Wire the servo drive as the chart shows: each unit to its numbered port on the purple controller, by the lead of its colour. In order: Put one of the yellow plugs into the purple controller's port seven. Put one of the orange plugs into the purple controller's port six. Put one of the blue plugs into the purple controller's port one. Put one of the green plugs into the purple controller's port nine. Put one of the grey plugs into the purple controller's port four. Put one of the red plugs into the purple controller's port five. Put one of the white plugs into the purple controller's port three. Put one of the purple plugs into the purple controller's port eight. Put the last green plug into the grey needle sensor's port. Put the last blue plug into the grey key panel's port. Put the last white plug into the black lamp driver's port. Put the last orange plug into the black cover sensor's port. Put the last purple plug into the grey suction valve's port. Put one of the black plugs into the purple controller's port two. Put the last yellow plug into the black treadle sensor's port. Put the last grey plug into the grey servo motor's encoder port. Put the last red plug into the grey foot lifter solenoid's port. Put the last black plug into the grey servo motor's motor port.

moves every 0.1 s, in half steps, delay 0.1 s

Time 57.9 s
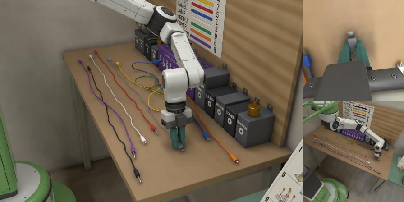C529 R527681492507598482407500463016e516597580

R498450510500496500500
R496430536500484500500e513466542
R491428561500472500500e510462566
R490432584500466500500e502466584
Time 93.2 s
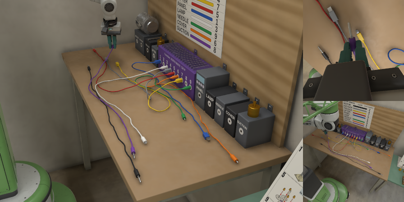C529 R458656675501598519600501494012e381566654

R585482430498532500500e564502536
R578486423498532500500e565506532
R573492418500532498500e569510529
R566496412500530500500
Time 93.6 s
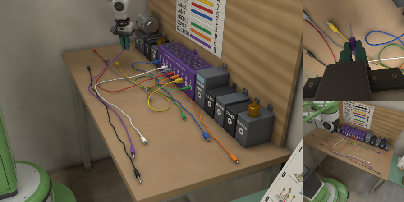C529 R476653659505598518596500471012e394566662

R561500407500528500500
R556502404500528500500
R552504401500528500500e591528516
R550506400498528500500e598526511
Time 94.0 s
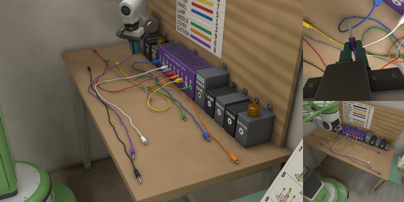C529 R488653640509598517588500452012e410571667

R552506401498528500500
R552506403500528500500
R552504401500528500500
R550506400500528500500e614534484
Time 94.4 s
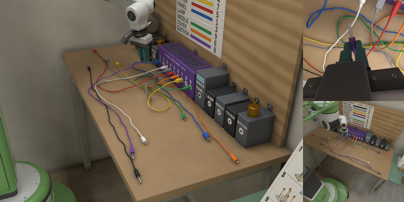C529 R499655619512598515576500435012e432578668

R550506402500528500500e616530474
R552506403500528500500e616528466
R552508403498528500500e609528458
R556520410498530498500e600528452
